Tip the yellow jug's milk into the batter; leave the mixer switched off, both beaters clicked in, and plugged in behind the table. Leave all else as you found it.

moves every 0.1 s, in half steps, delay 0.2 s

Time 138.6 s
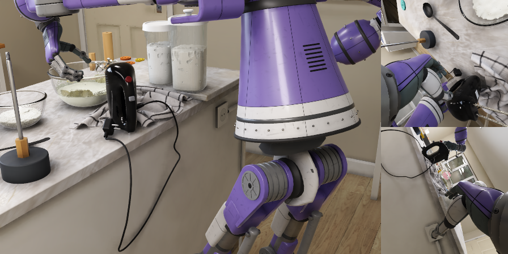C521 R555612621453575546412457482096t515488623i521606624m504606625r487607622e654539586 L425577566579560514527446580050t515486624i521420625m504421625r488421621e428523513

B502495505
hold
hold
hold
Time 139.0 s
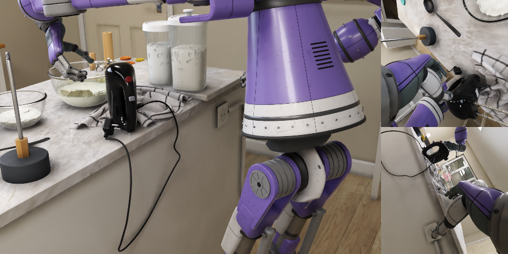C521 R555612623453575545412457480096t515488623i521606624m504606625r487607622e654539591 L426577565579560515525446581050t515486624i521420625m504421625r488421621e430523513

hold
hold
hold
hold
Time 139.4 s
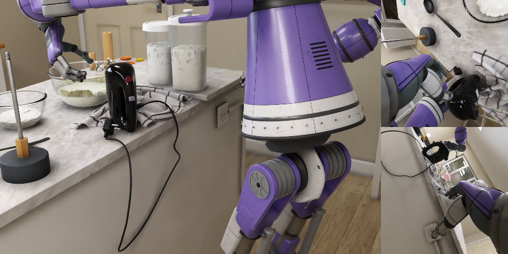C521 R555612623453575545412457480096t515488623i521606624m504606625r487607622e654539590 L426577565579560515525446581050t515486624i521420625m504421625r488421621e430523513

hold
hold
hold
hold
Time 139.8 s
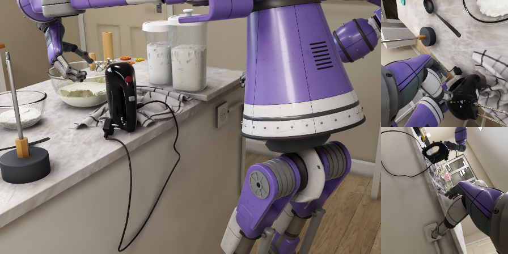C521 R555612623453575545412457480096t515488623i521606624m504606625r487607622e654539590 L426577565579560515525446581050t515486624i521420625m504421625r488421621e430523513

hold
hold
hold
hold
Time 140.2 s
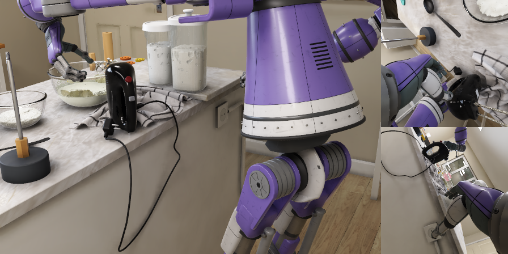C521 R555612623453575545412457480096t515488623i521606624m504606625r487607622e654539590 L426577565579560515525446581050t515486624i521420625m504421625r488421621e430523513

hold
hold
hold
hold
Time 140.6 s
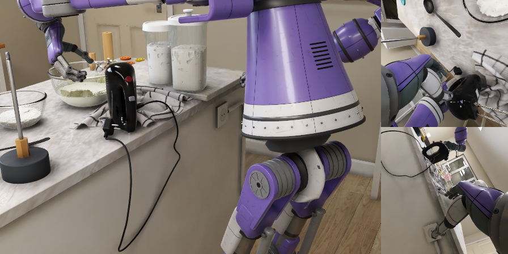C521 R555612623453575545412457480096t515488623i521606624m504606625r487607622e654539590 L426577565579560515525446581050t515486624i521420625m504421625r488421621e430523513

hold
hold
hold
hold
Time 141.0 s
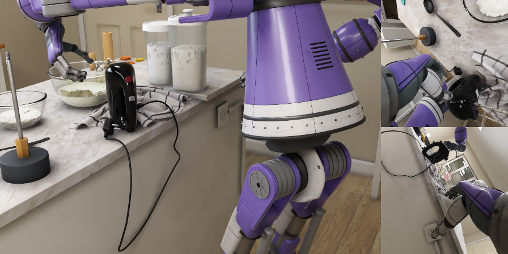C521 R555612623453575545412457480096t515488623i521606624m504606625r487607622e654539590 L426577565579560515525446581050t515486624i521420625m504421625r488421621e430523513

hold
hold
hold
hold
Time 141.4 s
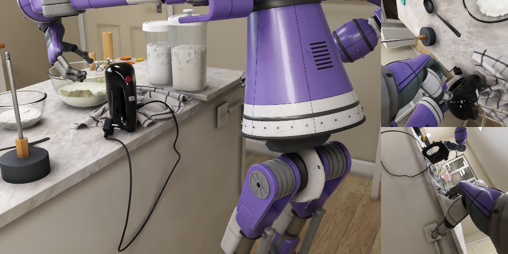C521 R555612623453575545412457480096t515488623i521606624m504606625r487607622e654539590 L426577565579560515525446581050t515486624i521420625m504421625r488421621e430523513

hold
hold
hold
hold
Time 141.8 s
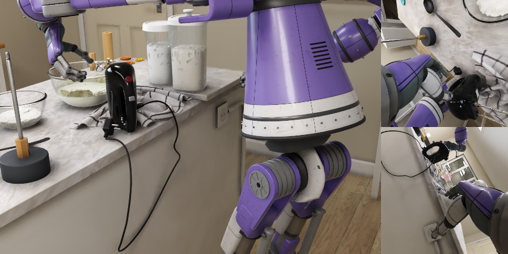C521 R555612623453575545412457480096t515488623i521606624m504606625r487607622e654539590 L426577565579560515525446581050t515486624i521420625m504421625r488421621e430523513

hold
hold
hold
hold
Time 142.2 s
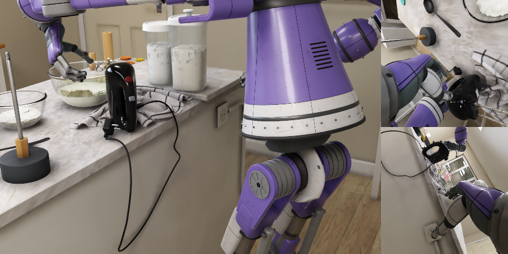C521 R555612623453575545412457480096t515488623i521606624m504606625r487607622e654539590 L426577565579560515525446581050t515486624i521420625m504421625r488421621e430523513

hold
hold
hold
hold
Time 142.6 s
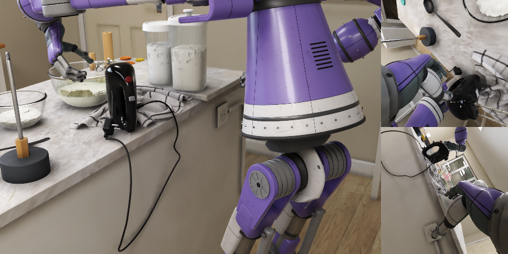C521 R555612623453575545412457480096t515488623i521606624m504606625r487607622e654539590 L426577565579560515525446581050t515486624i521420625m504421625r488421621e430523513

hold
hold
hold
hold
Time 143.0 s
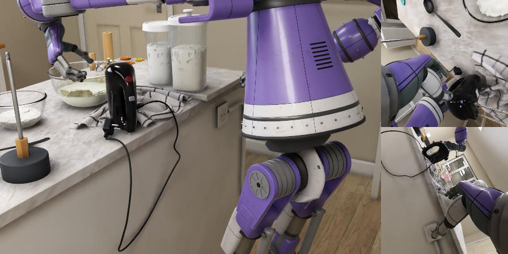C521 R555612623453575545412457480096t515488623i521606624m504606625r487607622e654539590 L426577565579560515525446581050t515486624i521420625m504421625r488421621e430523513

hold
hold
hold
hold
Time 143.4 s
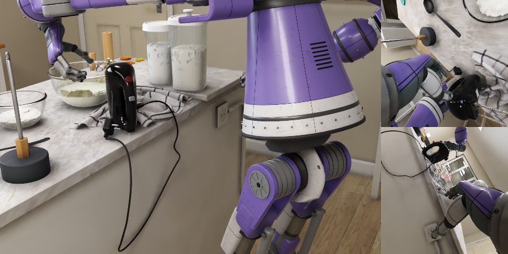C521 R555612623453575545412457480096t515488623i521606624m504606625r487607622e654539590 L426577565579560515525446581050t515486624i521420625m504421625r488421621e430523513

hold
hold
hold
hold
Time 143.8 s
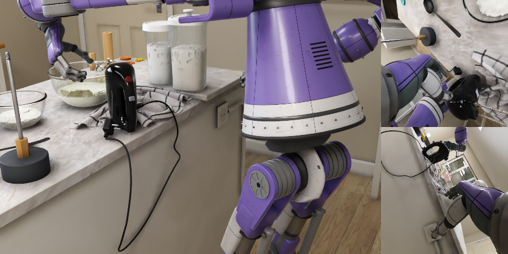C521 R555612623453575545412457480096t515488623i521606624m504606625r487607622e654539590 L426577565579560515525446581050t515486624i521420625m504421625r488421621e430523513

hold
hold
hold
hold
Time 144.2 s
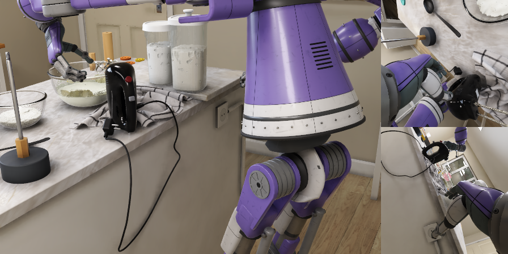C521 R555612623453575545412457480096t515488623i521606624m504606625r487607622e654539590 L426577565579560515525446581050t515486624i521420625m504421625r488421621e430523513

hold
hold
hold
Lt500503501i500496501m500498500r500501500
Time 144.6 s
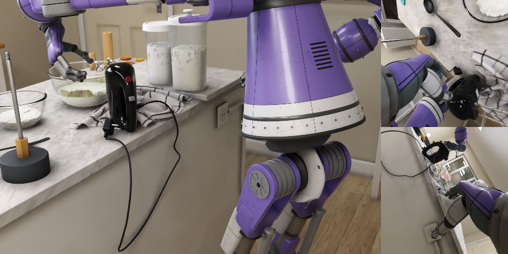C521 R555612623453575545412457480096t515488623i521606624m504606625r487607622e654539590 L426577565579560515525446581050t515486624i521420625m504421625r488421621e430523513

Lt500512501i501487502m500491501r500515494
Lt500520500i502482501m501482501r501533477
Lt500522498i502483499m502477500r502535457
Lt500516498i502486498m502482499r502523457
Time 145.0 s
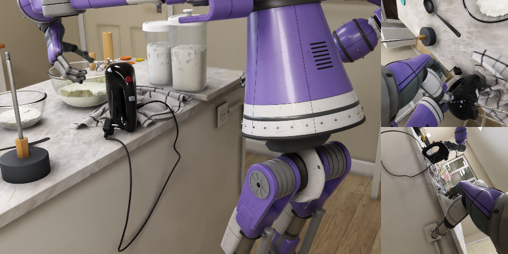C521 R555612623453575545412457480096t515488623i521606624m504606625r487607622e654539590 L426577565579560515525446581072t515497625i522408627m505412626r488438614e430523513

Li501492498r501507469
hold
Lr500500494
hold
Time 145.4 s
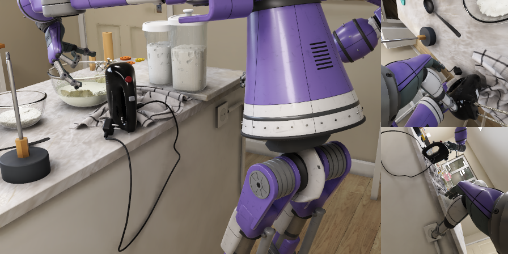C521 R555612623453575545412457480096t515488623i521606624m504606625r487607622e654539590 L426577565579560515525446581096t515512623i524396625m506394626r490460568e430523513

L500508494t500490502i500505501m500505500
L503520482t500484502i500511501m500511500e498496485
L503532472498500501500t500485501i500510500m500512500e498496477
L503540466t500489500m500512500
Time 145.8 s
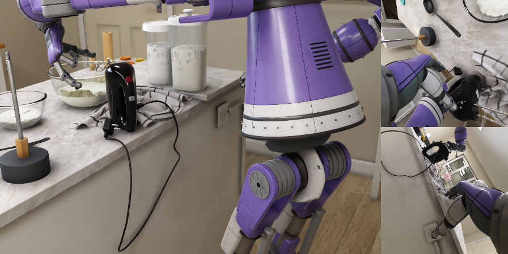C521 R555612623453575545412457480096t515488623i521606624m504606625r487607622e654539590 L426579564579560515525446581088t515504625i524402627m506399625r490460566e430523512

L504544462497500503500t500491500i500506499m500512500
L504542462t500495500i500510500m500512500
L505544466498500501500t500495500i500511500m500505500
L508548471498500501500i500504500m500505500
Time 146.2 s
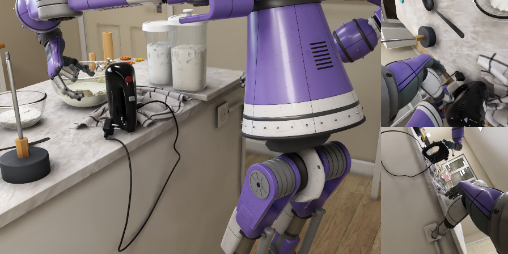C521 R555612623453575545412457480096t515488623i521606624m504606625r487607622e654539590 L427588556578561514526448581062t515491625i524413626m506414626r490460566e430525506

L513546483t500497500i500503500
L517546492t500499500m500502500
L519544499t500492499i500506499m500504499r500500498
L518540503t500500499i500501500m500501500r501500500
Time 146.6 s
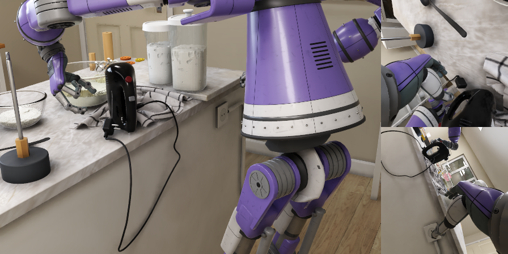C521 R555612623453575545412457480096t515488623i521606624m504606625r487607622e654539590 L429598552577562514526449582054t515488625i524419626m506419626r490460566e430528503

L512526501t500492499i500504499m500504499r500500499
L506512502t500503500i500498500m500499500r500500501
Li500498500
hold
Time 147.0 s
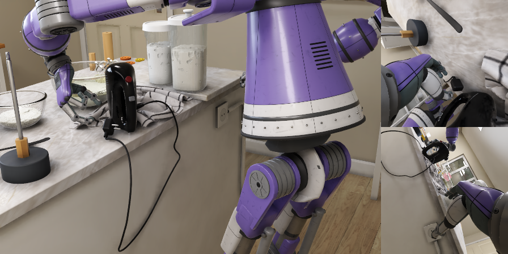C521 R555612623453575545412457480096t515488623i521606624m504606625r487607622e654539590 L432604552577562514526449582046t515483624i524423625m506422625r490460565e431531504

hold
hold
hold
hold
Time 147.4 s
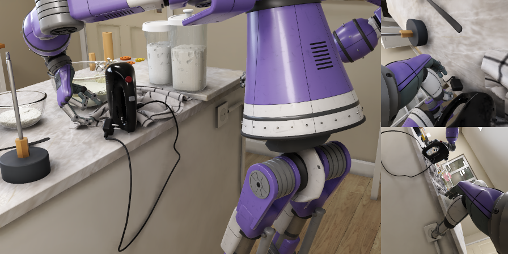C521 R555612623453575545412457480096t515488623i521606624m504606625r487607622e654539590 L432604552577562514526449582052t515487624i524420625m506420625r490460566e431531504

hold
hold
hold
hold
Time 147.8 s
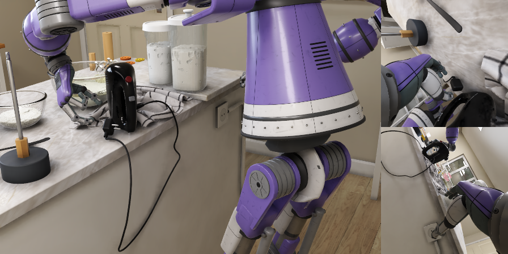C521 R555612623453575545412457480096t515488623i521606624m504606625r487607622e654539590 L432604552577562514526449582052t515487624i524420625m506420625r490460566e431531504

hold
L514518504500502500500
L525536509500504500500
L530540510
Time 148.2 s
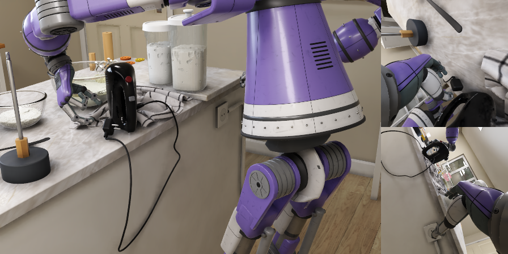C521 R555612623453575545412457480096t515488623i521606624m504606625r487607622e654539590 L433605552577562513527449582052t515487624i524420625m506420625r490460566e431531504

L527532507
L524524504
L518520503
L510510503
